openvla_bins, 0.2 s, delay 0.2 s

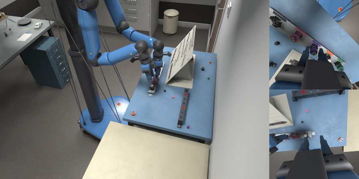R 101 -75 1253, 28 72 64, -24 69 -68, 40. L 166 -129 1477, 4 70 71, -17 -70 70, 33. Base. Camera 1067, -4 -70 -71

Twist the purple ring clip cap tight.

128 128 128 128 128 128 109 128 128 128 124 68 67 91 128 128 128
